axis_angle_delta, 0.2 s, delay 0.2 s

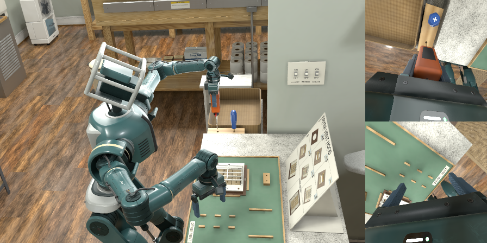R 399 -261 147, -1 -1 -100, -71 -70 1, 110. L 368 466 158, 0 0 -100, 0 -100 0, 42. Base. Camera 558 -1447 1267, -16 83 -53, 99 13 -9

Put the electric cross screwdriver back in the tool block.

right position: 0.0 0.0 0.0
left position: 0.0 0.1 -5.4; rotation: -0.33 -0.94 0.07 0.1; gripper: 3.2
base: 0.0 0.0 0.0
